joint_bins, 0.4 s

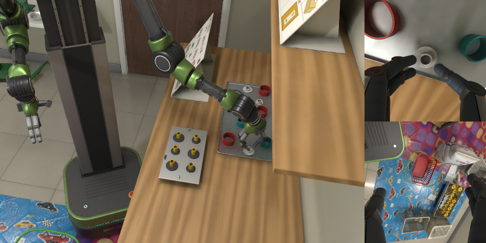R joints 0 -46 126 0 -101 0, 173 -220 934, 34 0 -94, 94 0 34, 126, tips 0 -75 146, 12 74 147, -12 74 147. L joints 44 20 57 -30 -46 -132, 441 632 876, 0 0 -100, 22 98 0, 28, tips 0 23 146, 12 -22 146, -12 -22 146. Torso joints 807. Base. Camera 1272 18 2012, -66 23 -72, 31 95 3

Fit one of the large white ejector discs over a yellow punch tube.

128 128 128 128 128 128 255 128 128 128 128 128 128 128 128 128 128 135 103 118 143 142 57 128 128 128 128 128 128 128 128 128 128 128 128 128
